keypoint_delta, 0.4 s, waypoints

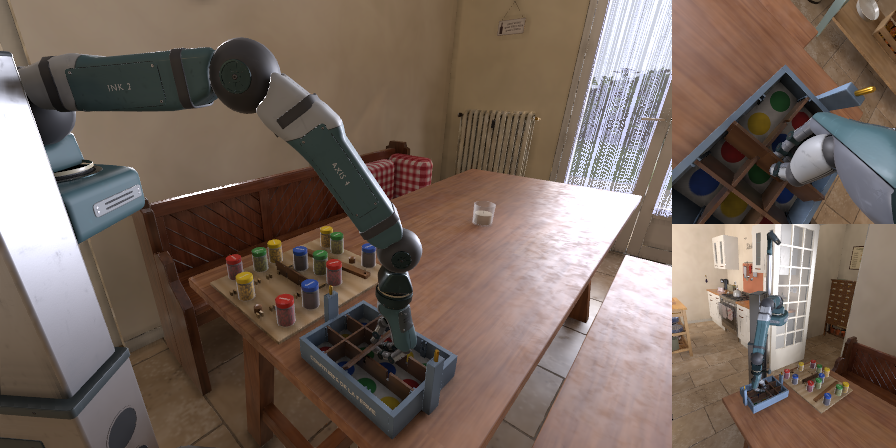R 77 498 550, -44 78 45, 50 63 -59, 0, tips 15 39 124, 23 53 125, 6 54 125. Base. Camera 1303, -1 39 92, 100 2 0

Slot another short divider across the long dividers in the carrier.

R498503497503503497499498503t503512496i498492497m500493497 B500500500
